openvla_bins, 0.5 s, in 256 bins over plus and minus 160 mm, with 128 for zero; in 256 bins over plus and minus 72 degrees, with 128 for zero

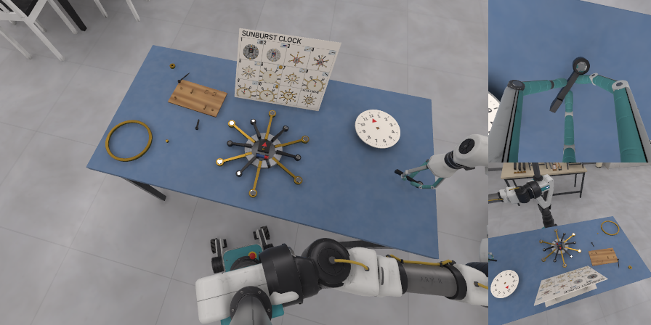R 677 68 913, 1 36 93, -57 77 -29, 18, tips 0 -11 197, 15 8 200, -16 8 200. Base. Camera 1753, -1 -36 -93

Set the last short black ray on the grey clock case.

25 122 129 130 132 143 5 128 128 128 128 128 128 128 128 128 128 128 128
